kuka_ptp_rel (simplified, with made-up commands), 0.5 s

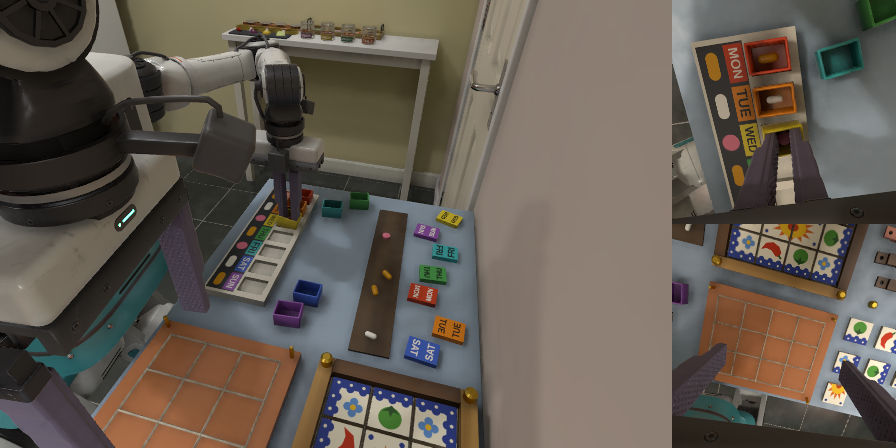R joints 123 52 -83 119 -55 108 -107, 318 -209 224, 0 0 -100, 0 -100 0, 128. L joints 82 67 -74 137 -86 98 -26, 307 245 37, 0 0 -100, 99 -11 0, 14. Torso joints 242. Base. Camera 474 -357 504, -9 78 -62, 99 14 3

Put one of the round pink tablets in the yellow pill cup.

R: PTP_REL {A1 -0.02, A2 -0.14, A3 -0.03, A4 -0.12, A5 -0.02, A6 0.01, A7 0.01}
L: PTP_REL {A1 -0.96, A2 0.56, A3 -0.59, A4 0.56, A5 -1.21, A6 -0.85, A7 -0.14}
L: GRIP(9.1)
